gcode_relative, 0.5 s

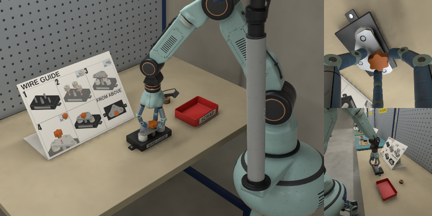R 402 138 88, 0 0 -100, -44 90 0, 45, tips 0 -31 146, 27 15 146, -27 15 146. Base. Camera -558 1183 1046, 56 -64 -53, -76 -66 -1

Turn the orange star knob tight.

G91 G1 X0.6 Y-0.1 Z0.0 A0.1 B0.1 C35.5 S11.2
M100 (thumb) 0.0 23.7 -7.5
M100 (index) -25.5 -13.7 -10.6
M100 (middle) 25.9 -15.0 -11.2
